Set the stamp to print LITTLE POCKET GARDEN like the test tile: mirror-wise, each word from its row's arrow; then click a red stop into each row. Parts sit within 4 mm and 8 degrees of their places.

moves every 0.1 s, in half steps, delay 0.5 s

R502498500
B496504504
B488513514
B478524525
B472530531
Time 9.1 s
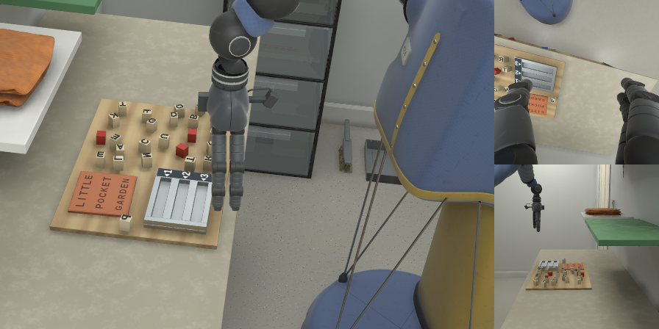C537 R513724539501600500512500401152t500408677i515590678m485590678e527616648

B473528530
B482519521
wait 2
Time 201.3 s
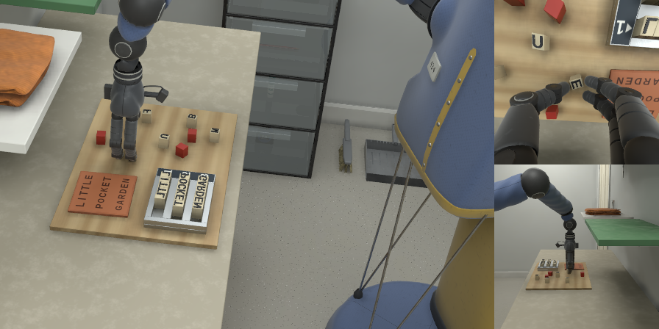C537 R463775619500600500493500400024t500476676i515523678m485522678e507654712

Rt500505498i500496498m500497499
Rt500507497i500494497m500496498
R503494499t500507497m500496499
R503480499i500493498e503490499
R503462497e507480498
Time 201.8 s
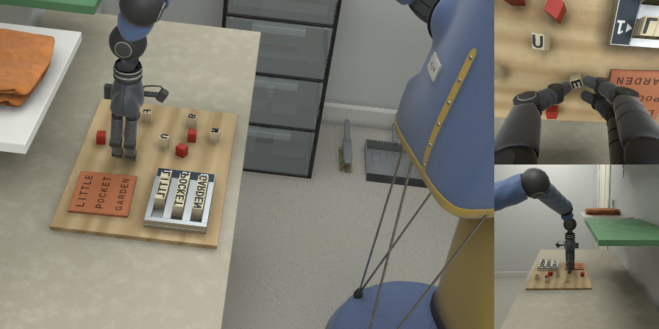C537 R463775619500600500493500400017t500479677i515519679m485518678e507654712

R505444491500496500500e510472495
R510438482501488498500i500492498e509470486
R517452457499472496500e502474465
R528474431498454493500e496482440
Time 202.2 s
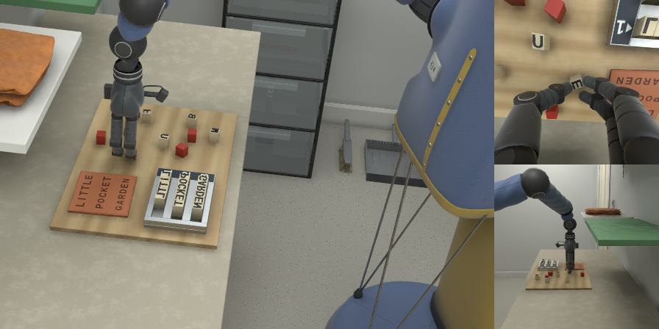C537 R463775619500600500493500400013t500482676i515519678m485514676e507654712

R538492405497434489500e491490414
R543496388495422488500e492492397
R548500379493416487500e495494389
R548500379490416486500e499496389
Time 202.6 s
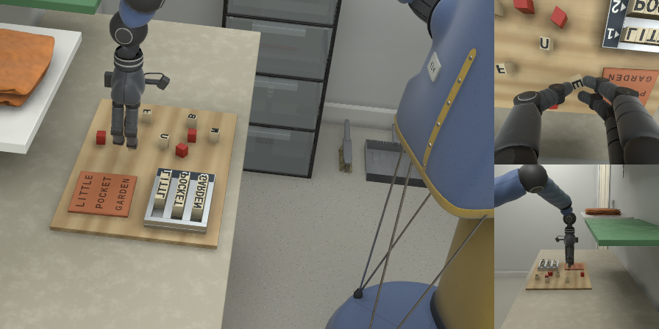C537 R463765617501600500497500400012t500482676i515519678m485513676e509648711

R545502390489422488500e502500398
R538504405488434490500e504504411
R529502434490454493500e503504436
R519502460493472496500
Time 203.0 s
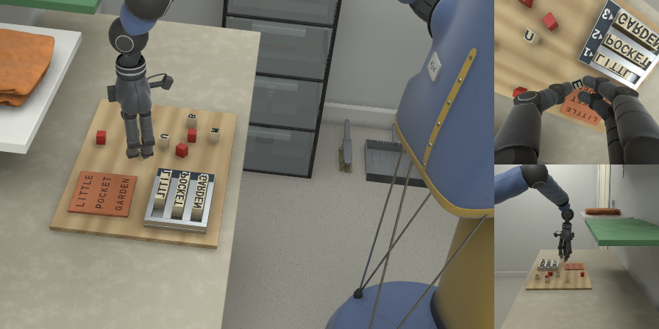C537 R470762599508600499540496408012t500482676i515519678m485513676e509643695

R510500482496486499500
hold
Rt500505499i500491497m500499500
hold
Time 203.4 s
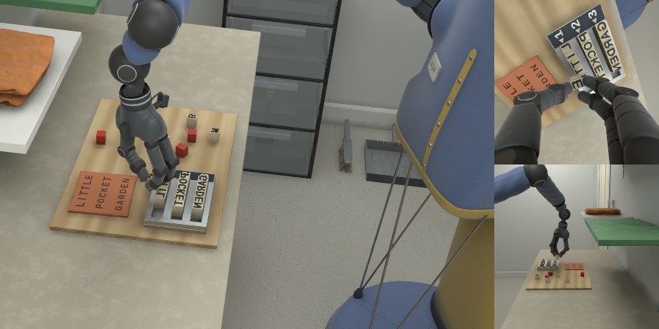C537 R479763576517598499582485445012t500482676i515519678m485513676e509642673

R503498499500502500500
R503502499501508496500
R502510501502512492500
R502518501502510492500
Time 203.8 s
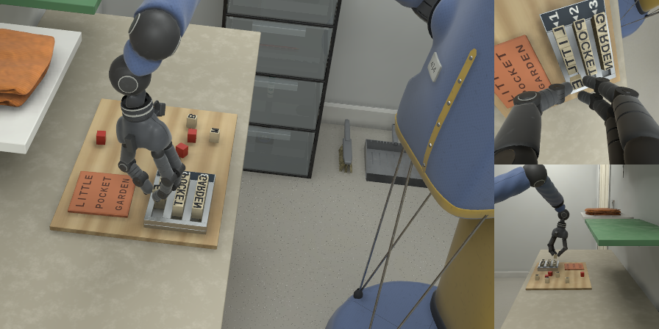C537 R482764570520598499588482457012t500482676i515519678m485513676e510642668

R503524499
R503520499
R503514499
R498508499
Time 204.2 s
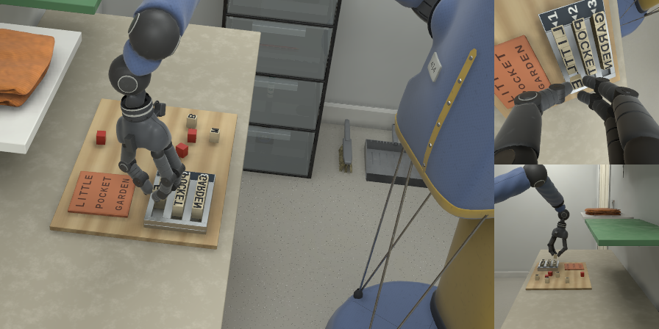C537 R482764570521598498587481455011t500482676i515519678m485512676e510643668

R496506501501500503500
R499504502500500506500
R508504502501500511500
R510502501500500513500
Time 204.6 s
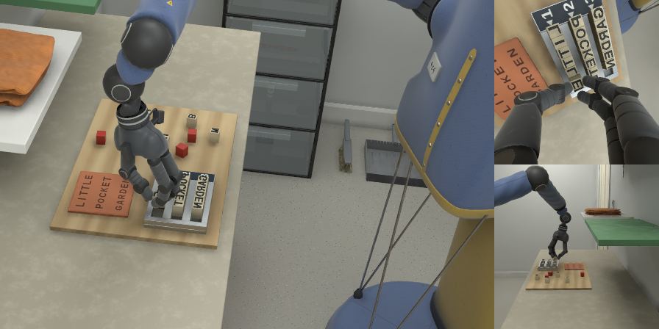C537 R482768570524597498584478451011t500482676i515519678m485512676e508647667

R508502500500500513500i500490497m500499500
R506502500
hold
hold
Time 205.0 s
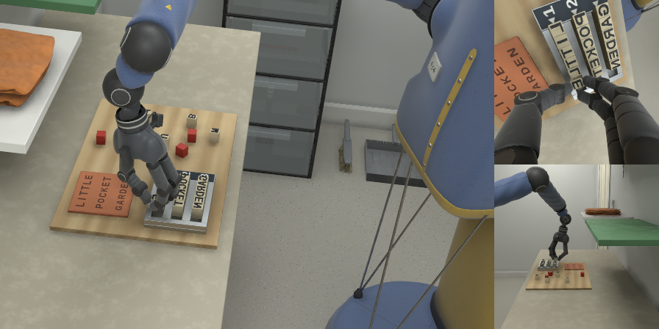C537 R481771571522598499585480451011t500482676i515519678m485512676e508648667

hold
hold
hold
hold
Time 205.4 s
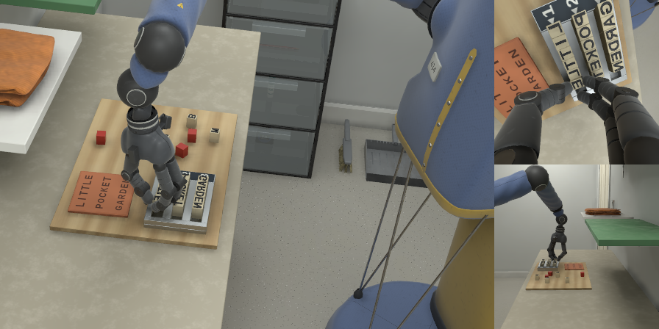C537 R482771571515599499586487451011t500482676i515519678m485512676e508646669

R504498501
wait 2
Rt500504499i500492497
Rt500501500i500497499
Rt500499500i500501500m500501500
